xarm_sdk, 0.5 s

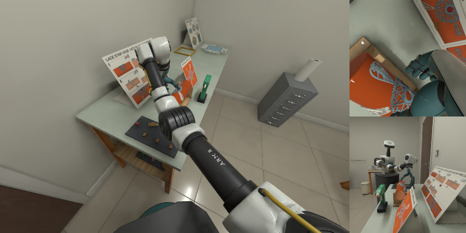R 673 -222 125, -20 -64 -74, 58 53 -62, 75, tips 15 2 125, 21 92 126, 4 92 125, -12 93 122, -27 94 107. Base. Camera 167 -31 502, 62 -27 -74, -34 -94 6
arm.set_servo_cartesian([672.9, -221.6, 124.8, -140.1, 15.6, 145.2])
arm.set_gripper_position(668)
arm.move_thumb(15.4, 1.6, 125.0)
arm.move_index(20.6, 92.0, 126.1)
arm.move_middle(4.1, 92.1, 125.4)
arm.move_ring(-12.0, 93.1, 121.7)
arm.move_little(-27.3, 94.0, 107.2)
base.move(0.0, 0.0, 0.0)

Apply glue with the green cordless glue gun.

arm.set_servo_cartesian([676.2, -309.9, 165.7, -178.2, 4.6, 102.8])
arm.set_gripper_position(629)
arm.move_thumb(15.5, 3.4, 124.3)
arm.move_index(20.6, 90.5, 125.8)
arm.move_middle(4.2, 91.2, 125.4)
arm.move_ring(-12.0, 92.4, 121.7)
arm.move_little(-27.4, 92.1, 108.0)
